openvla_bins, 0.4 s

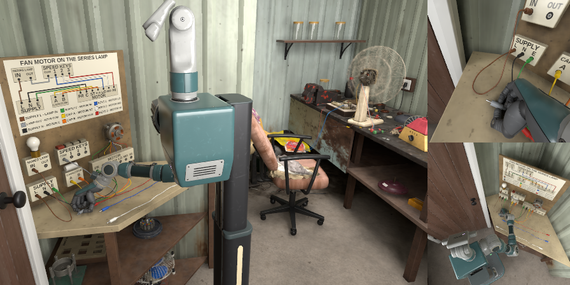R -549 297 1265, -9 99 -8, -98 -7 18, 4, tips 18 33 106, 18 60 108, 6 44 74, -10 40 66, -21 39 60. Base. Camera 1520, 0 -94 -35

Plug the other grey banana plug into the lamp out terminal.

128 128 128 128 128 128 1 128 129 127 128 124 127 128 128 128 128 128 127 128 128 128 128 128 128
